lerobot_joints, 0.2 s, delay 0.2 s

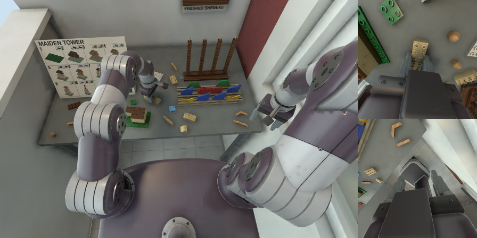R joints 35 -13 41 114 0 38 0, 281 -343 219, 1 0 -100, -58 -82 0, 71. L joints -9 60 18 61 0 40 69, 557 111 22, 0 0 -100, 87 -49 0, 31. Torso joints 692. Base. Camera 7 -5 789, 47 -3 -88, -6 -100 0
{"right_j1.pos": 35.1, "right_j2.pos": -12.9, "right_j3.pos": 40.9, "right_j4.pos": 113.7, "right_j5.pos": 0.3, "right_j6.pos": 37.6, "right_j7.pos": -0.1, "right_grip.pos": 75, "left_j1.pos": -8.9, "left_j2.pos": 60.5, "left_j3.pos": 18.1, "left_j4.pos": 61.4, "left_j5.pos": 0.0, "left_j6.pos": 39.7, "left_j7.pos": 69.2, "left_grip.pos": 33, "t1.pos": 692.3, "forward.pos": 0.0, "left.pos": 0.0, "turn_left.pos": 0.0}

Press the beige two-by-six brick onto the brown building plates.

{"right_j1.pos": 35.1, "right_j2.pos": -12.9, "right_j3.pos": 40.9, "right_j4.pos": 113.7, "right_j5.pos": 0.3, "right_j6.pos": 37.6, "right_j7.pos": -0.1, "right_grip.pos": 75, "left_j1.pos": -8.9, "left_j2.pos": 59.7, "left_j3.pos": 18.1, "left_j4.pos": 61.9, "left_j5.pos": 0.0, "left_j6.pos": 40.2, "left_j7.pos": 69.3, "left_grip.pos": 22, "t1.pos": 692.5, "forward.pos": 0.0, "left.pos": 0.0, "turn_left.pos": 0.0}
